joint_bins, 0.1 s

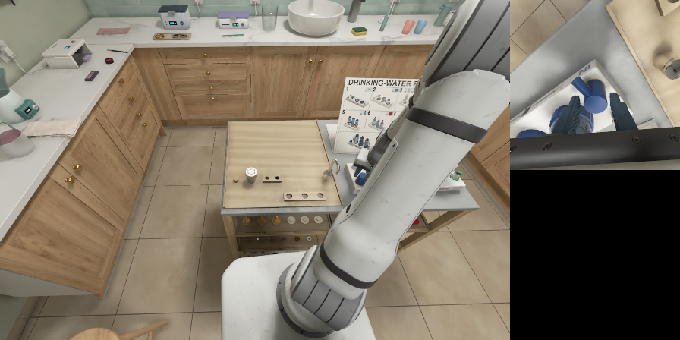R joints 41 23 128 5 17 -10, 405 -288 78, 17 -11 -98, 58 81 1, 40. Torso joints 499. Base. Camera -2 142 703, 60 -6 -80, -10 -100 0

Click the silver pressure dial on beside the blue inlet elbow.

128 121 126 126 137 130 93 128 128 128 128
